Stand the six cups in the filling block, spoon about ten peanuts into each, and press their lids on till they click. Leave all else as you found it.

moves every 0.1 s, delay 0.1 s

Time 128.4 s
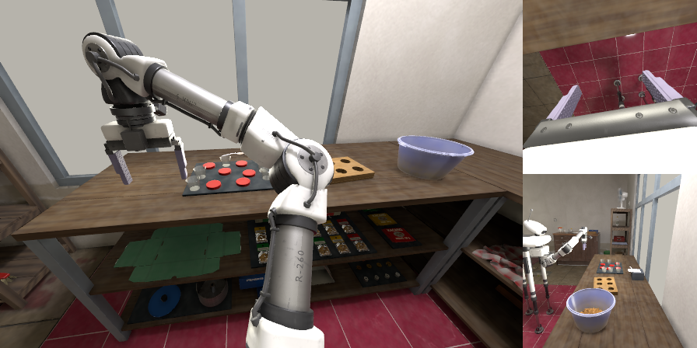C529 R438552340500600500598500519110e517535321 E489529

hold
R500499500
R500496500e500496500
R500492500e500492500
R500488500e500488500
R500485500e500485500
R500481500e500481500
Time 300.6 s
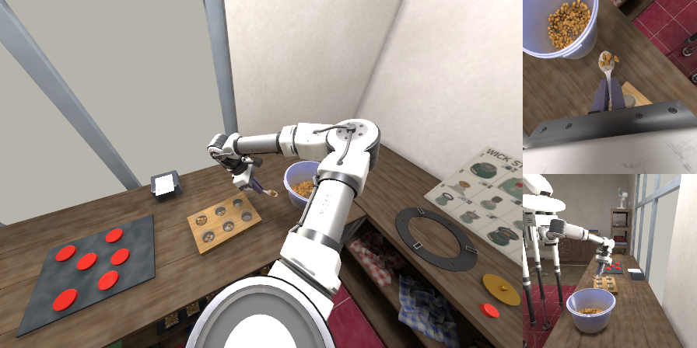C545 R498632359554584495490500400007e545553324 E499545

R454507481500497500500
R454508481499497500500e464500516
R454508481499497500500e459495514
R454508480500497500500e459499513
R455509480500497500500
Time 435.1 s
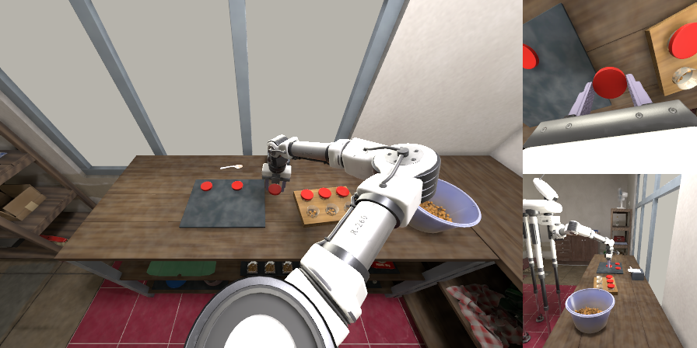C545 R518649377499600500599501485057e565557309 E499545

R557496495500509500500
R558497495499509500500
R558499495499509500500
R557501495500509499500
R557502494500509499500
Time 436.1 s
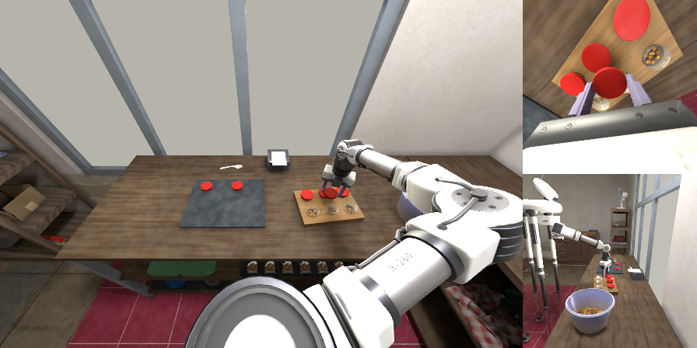C545 R578650372499600500589500455057e580560287 E499545

R552509495500508499500
R546508496500507499500
R534507497500505499500
R522504498500503499500
R510502499
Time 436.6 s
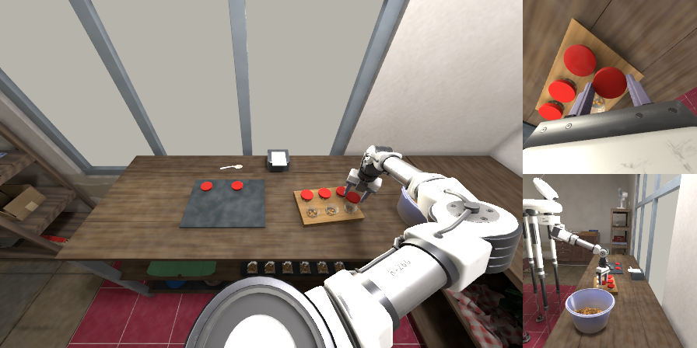C545 R601654369500600500583500444057e582567286 E499545

R504500500500501500500
R501500500
hold
hold
hold
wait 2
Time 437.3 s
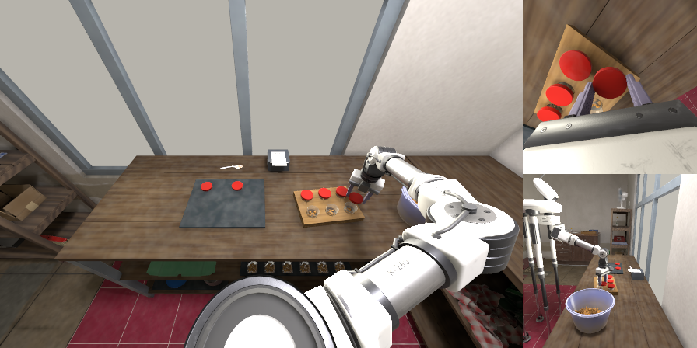C545 R603654369500600500582500443057e582568286 E499545

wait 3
R495501494
R491503488
R490503485
R490504487
R494506492
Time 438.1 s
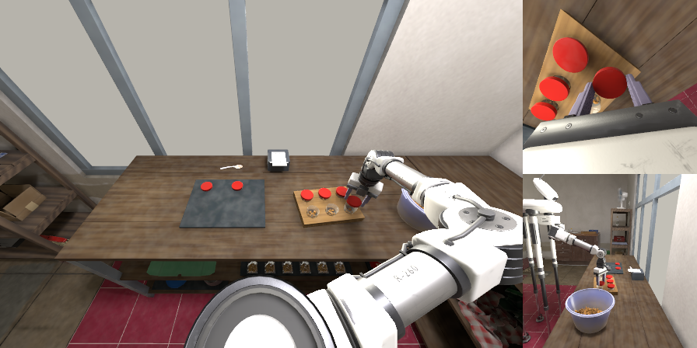C545 R599655364500600500582500443057e584565281 E499545

R497507496
R499507499
R500507500
R500507500
R500508500
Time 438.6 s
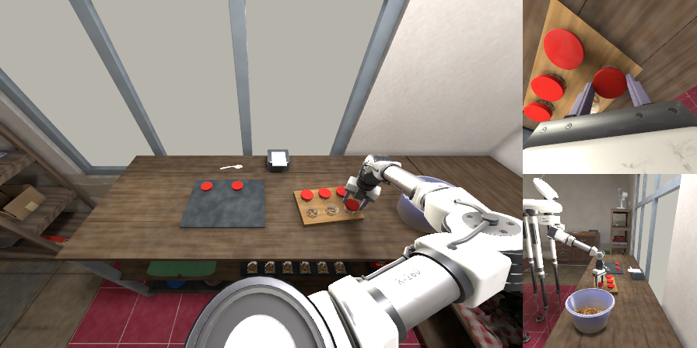C545 R598659363500600500582500443057e584567280 E499545

R500508500
R500508500
R499510500
R499511500
hold
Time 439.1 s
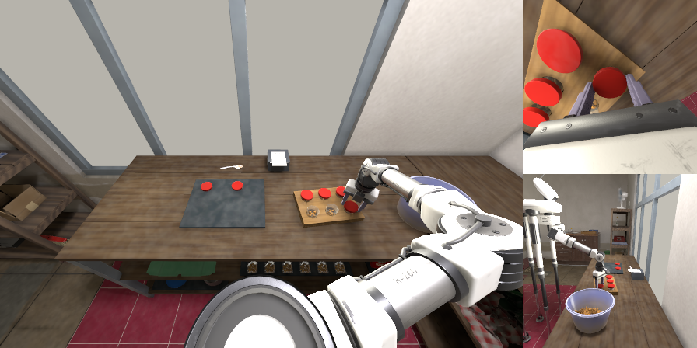C545 R598662363500600500582500443057e584569281 E499545

R499508500
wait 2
R499502500500500500514
R499498500
R499497500
hold
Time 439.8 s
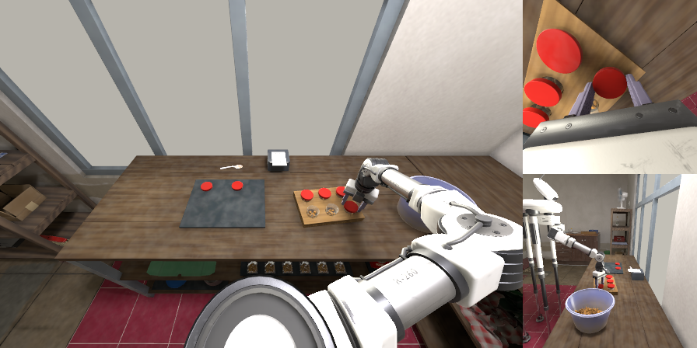C545 R598662363500600500582500443058e584568280 E499545

hold
hold
hold
hold
R500492500
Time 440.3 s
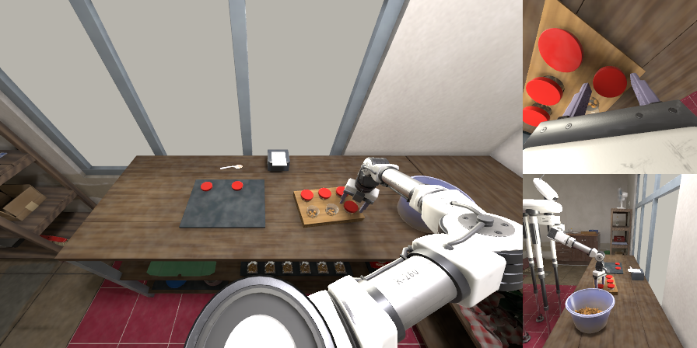C545 R598661363500600500582500443071e584568281 E499545

R499484500
R489478503500498500500
R476478507500496500500
R462485512500494500500
R452493515500493500500
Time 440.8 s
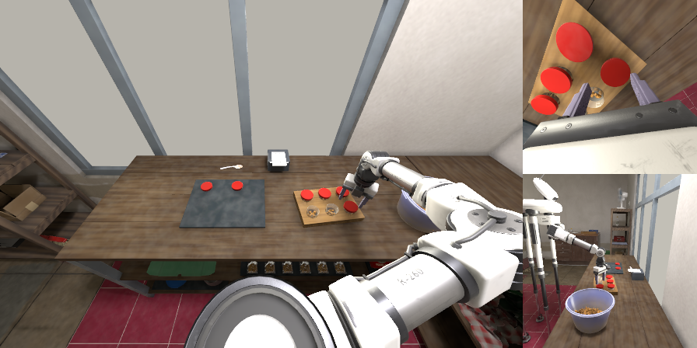C545 R593653364500600500584500445071e584563280 E499545

R447498516500492500500
R447498516500492500500e489492521
R447499516500492500500
R447500516500492500500
R447501516500492501500
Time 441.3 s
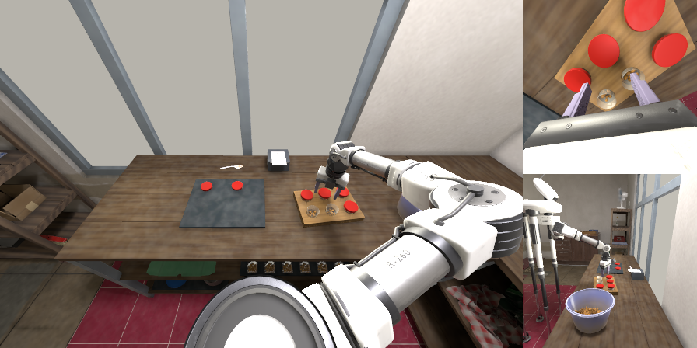C545 R567651372501600500591499457071e579559289 E499545

R447501516500492501500
R447502516500493500500
R447503516500493500500
R447504516500492500500
R447505515500492500500
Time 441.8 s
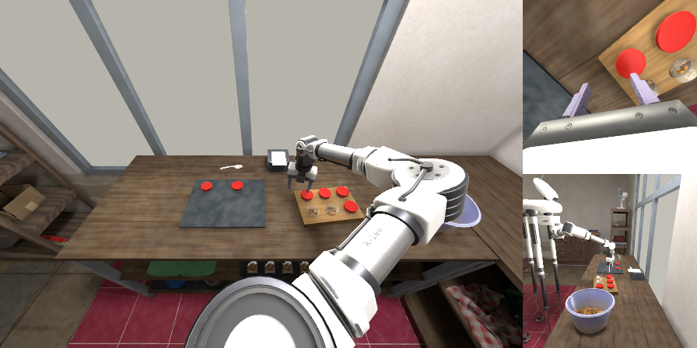C545 R539652381500600500596500470071e571559303 E499545

R447506515500492500500
R448506516501492501500
R448507516501492501500
R448508515500492500500e468508528
R447509515500492500500e465509528
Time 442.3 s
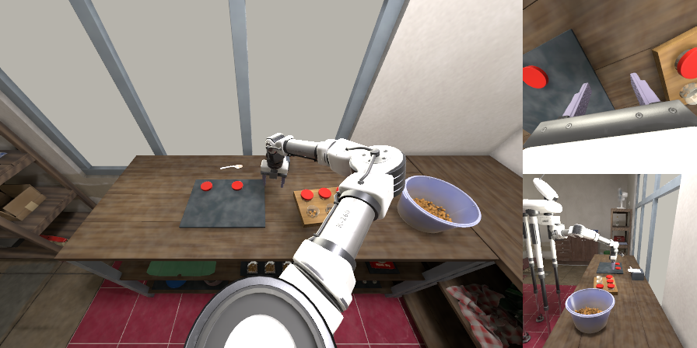C545 R511655389500600500599500485071e558564318 E499545

R447509516500493500500e463510526
R448510515500493500500
R449511515500492500500
R453511514501493500500
R459510512501494500500
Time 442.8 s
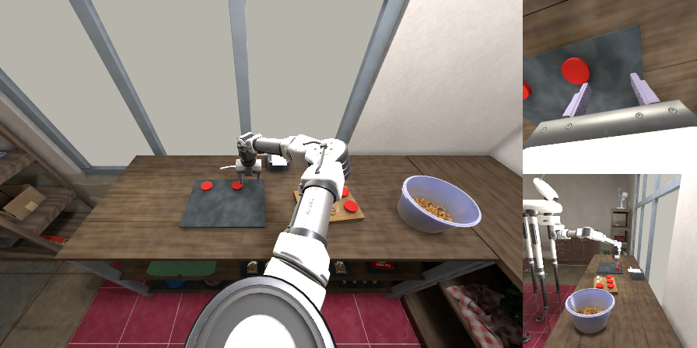C545 R483660397500600499600500499071e538570332 E499545

R470507508500495500500
R481504505500497500500
R491502503
R496501501
hold
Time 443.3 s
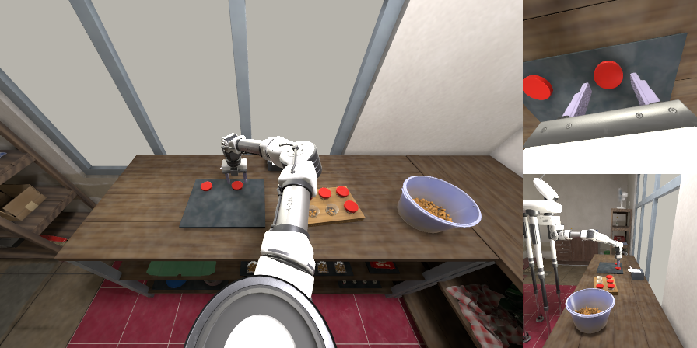C545 R469663401500600500600500506071e525575337 E499545

R500500500
hold
hold
R500508500
R500515500
R500518500
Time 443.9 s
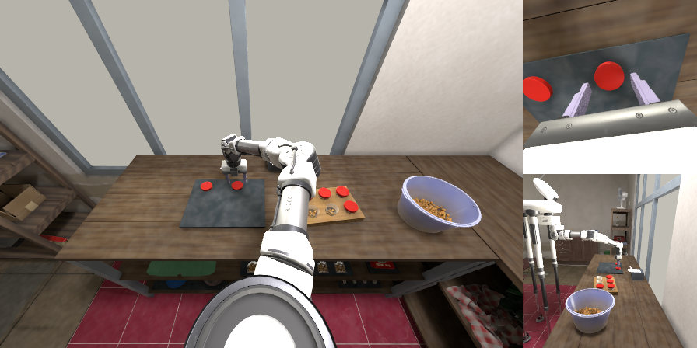C545 R469665401500600500600500506071e525575337 E499545

R500515500
R499509500
R500504500
R500501500
hold
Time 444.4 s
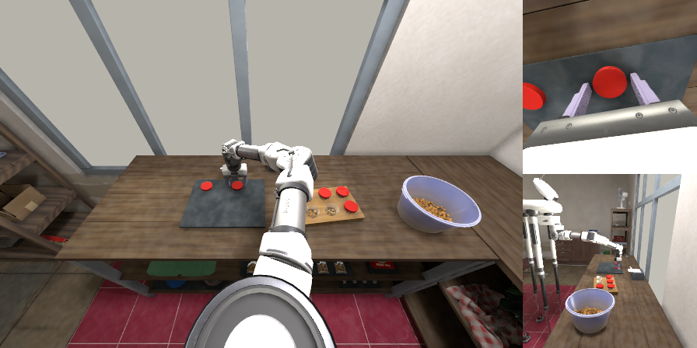C545 R469671401500600500600500506071e524579338 E499545

R500500500500499500460
R500500500500499500460
R500500500500500500460
hold
hold
R500500500500500500460
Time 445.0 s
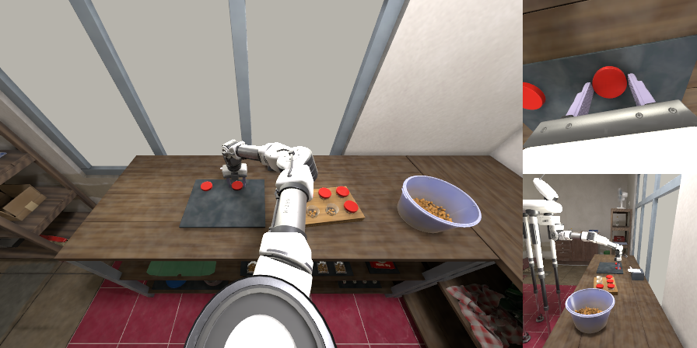C545 R469671401500600500600500507058e524579338 E499545

R500500500500500500490
R500500500500500500490
R500500500500500500490
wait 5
R501492500
R504484499500501500500
R519483494500503501500
R534487489500505501500
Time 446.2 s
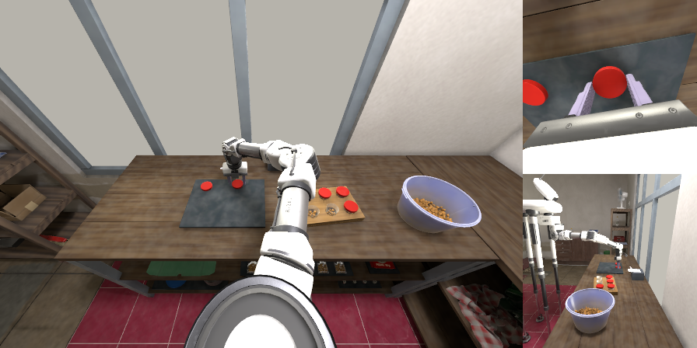C545 R470667401500600500600500506057e525577337 E499545

R547490486500506500500
R551489485500507500500
R553489484500508500500
R553488484499508500500
R553488484499507500500
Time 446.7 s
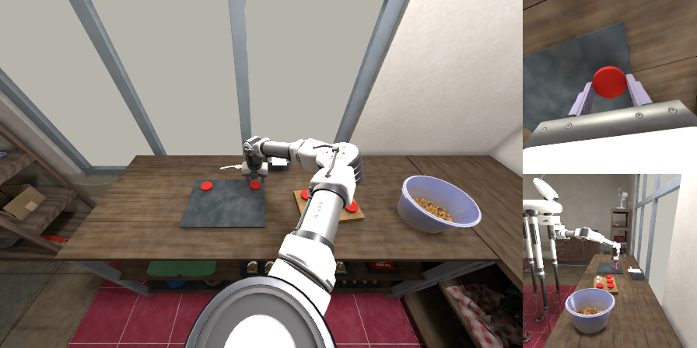C545 R495661393500600501600501493057e546569328 E499545

R553488484500507500500
R553488484500508500500e530484472
R553488484499508500500
R553489483499508500500
R553490483500508499500
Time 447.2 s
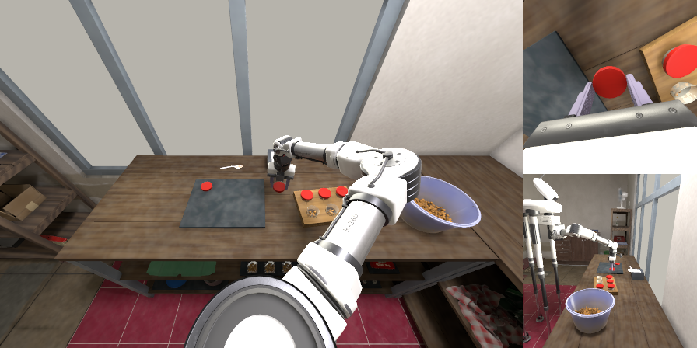C545 R523655385499600500598501479057e563562313 E499545

R554491484500508499500
R553493484500507500500
R554496483500507500500
R554497483500508500500
R554500483499508500500
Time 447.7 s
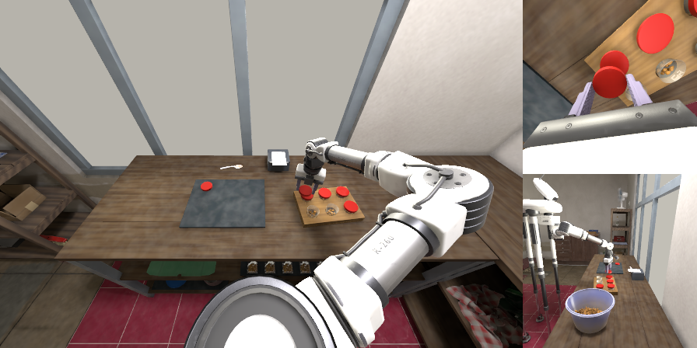C545 R554651375500600501593501464057e577558293 E499545

R553503484499507500500
R549506485500507500500
R543507487500506500500e508504484
R531506490500505500500e505503490
R520504494500503499500e503502493
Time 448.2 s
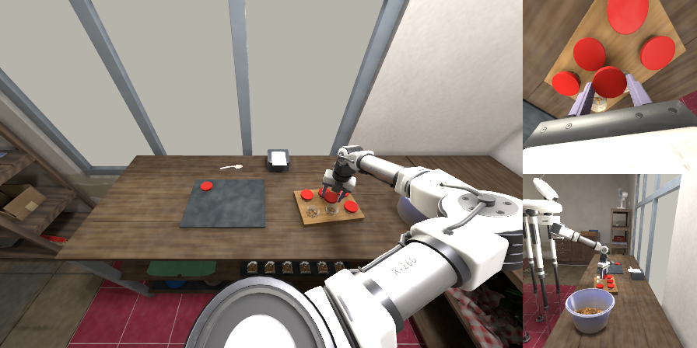C545 R577653368499600500589501454057e581560285 E499545

R510503497e501500497
R505501499
hold
hold
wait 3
R496501494
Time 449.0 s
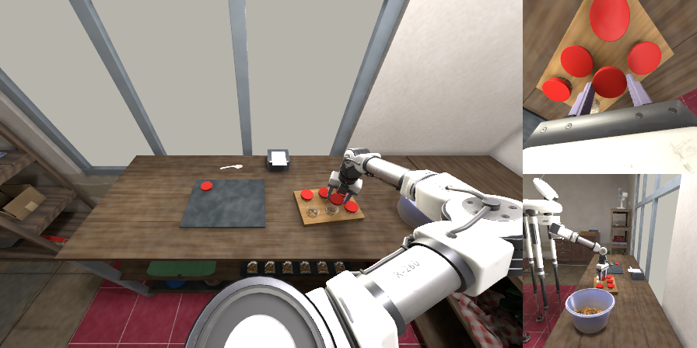C545 R581654367500600500588500453057e582561283 E499545

R492503487
R491504485
R492503486
R495505491
R498507496
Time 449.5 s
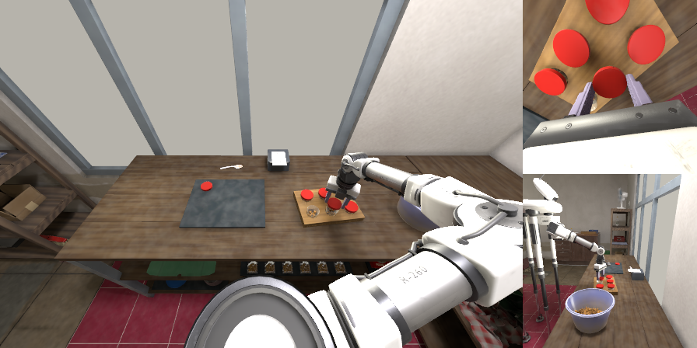C545 R577655361500600500588500453057e583559279 E499545

R499508500
R500507500
R500507500
R500507500
R500508500
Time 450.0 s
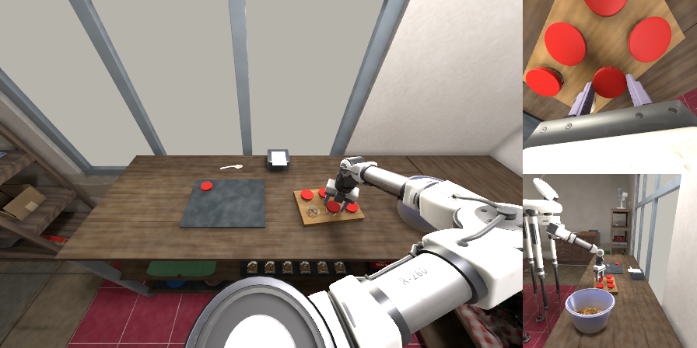C545 R577659360500600500588500453057e584560279 E499545

R500508500
R499511500
R499514500
R499512500
hold
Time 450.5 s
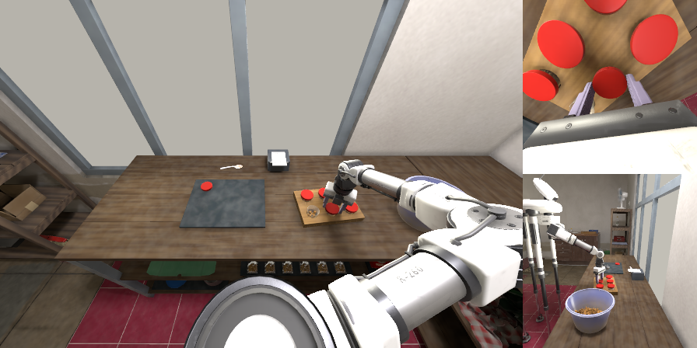C545 R577662360501600500588500453058e584563280 E499545

hold
hold
hold
R499501499500500500514
R499498499
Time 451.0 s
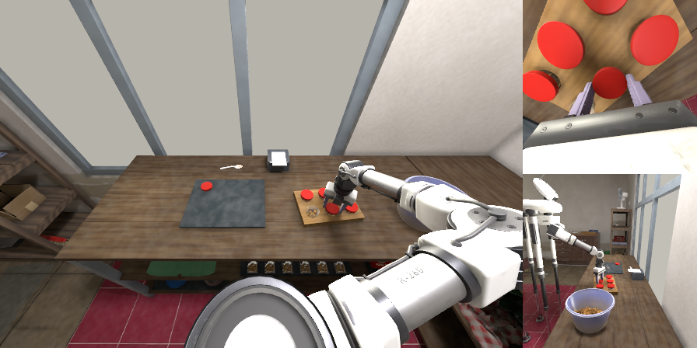C545 R577662361500600501588500453057e584563280 E499545

R500497500
hold
hold
hold
hold
hold
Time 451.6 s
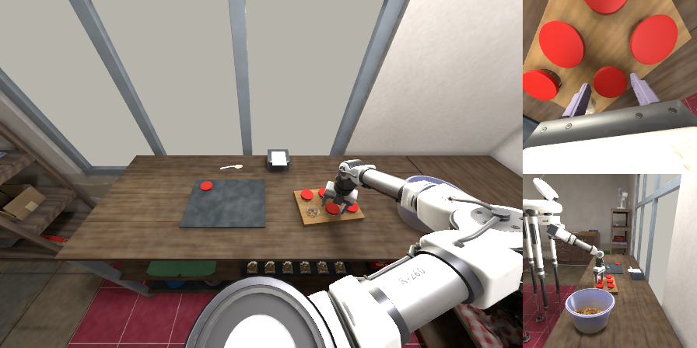C545 R577662360500600501588500453071e584562279 E499545

R500491500
R498483501
R487478504500498500500
R472481507499496500500
R458487511500494500500
